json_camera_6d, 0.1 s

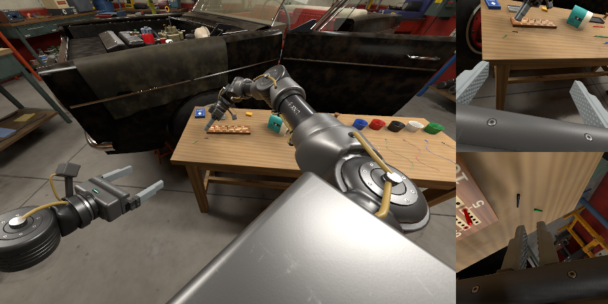R -113 -127 804, -60 75 27, 10 41 -91, 15. L -236 71 419, 41 -31 86, 90 29 -32, 110. Camera 564, 0 -68 -73
{"right": {"position": [-0.113, -0.127, 0.804], "rotation": [0.793, 0.519, 0.318, 0.099, 0.405, -0.909], "gripper": 0.015}, "left": {"position": [-0.236, 0.071, 0.419], "rotation": [0.150, -0.904, -0.401, 0.899, 0.293, -0.324], "gripper": 0.110}}

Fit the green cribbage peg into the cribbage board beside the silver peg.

{"right": {"position": [-0.131, -0.113, 0.802], "rotation": [0.621, 0.348, 0.702, 0.486, 0.532, -0.694], "gripper": 0.015}, "left": {"position": [-0.236, 0.071, 0.419], "rotation": [0.150, -0.904, -0.401, 0.899, 0.294, -0.325], "gripper": 0.110}}
